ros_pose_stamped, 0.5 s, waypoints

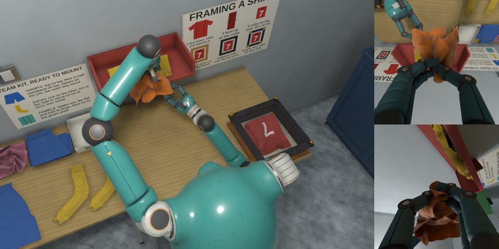R 568 -29 396, 88 40 26, -5 62 -79, 0, tips 0 -2 141, 12 8 146, -12 7 145. L 510 69 589, 47 -5 -88, 7 100 -2, 0, tips 0 4 142, 12 -6 144, -12 -6 144. Base. Camera -374 307 1491, 53 -25 -81, -41 -91 1
right_pose: {position: {x: 0.5684, y: -0.0288, z: 0.3962}, orientation: {x: -0.388, y: 0.468, z: -0.204, w: 0.768}}
right_gripper: {position: 0.0000}
right_thumb: {thumb_x: 0.0000, thumb_y: -0.0022, thumb_z: 0.1414}
right_index: {index_x: 0.0115, index_y: 0.0083, index_z: 0.1456}
right_middle: {middle_x: -0.0115, middle_y: 0.0066, middle_z: 0.1450}
left_pose: {position: {x: 0.5098, y: 0.0693, z: 0.5891}, orientation: {x: 0.031, y: 0.969, z: -0.017, w: 0.244}}
left_gripper: {position: 0.0000}
left_thumb: {thumb_x: 0.0000, thumb_y: 0.0042, thumb_z: 0.1420}
left_index: {index_x: 0.0115, index_y: -0.0064, index_z: 0.1445}
left_middle: {middle_x: -0.0115, middle_y: -0.0059, middle_z: 0.1443}
base: {forward: 0.0000, left: 0.0000, turn_left: 0.000}

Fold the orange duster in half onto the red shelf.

right_pose: {position: {x: 0.5601, y: -0.0502, z: 0.4345}, orientation: {x: -0.479, y: 0.530, z: -0.250, w: 0.654}}
right_thumb: {thumb_x: 0.0000, thumb_y: 0.0125, thumb_z: 0.1331}
right_index: {index_x: 0.0115, index_y: -0.0078, index_z: 0.1371}
right_middle: {middle_x: -0.0115, middle_y: -0.0084, middle_z: 0.1376}
left_pose: {position: {x: 0.5098, y: 0.0995, z: 0.5651}, orientation: {x: 0.076, y: 0.957, z: -0.043, w: 0.275}}
left_thumb: {thumb_x: 0.0000, thumb_y: -0.0124, thumb_z: 0.1321}
left_index: {index_x: 0.0115, index_y: 0.0080, index_z: 0.1375}
left_middle: {middle_x: -0.0115, middle_y: 0.0079, middle_z: 0.1375}
base: {forward: 0.0000, left: 0.0001, turn_left: 0.000}
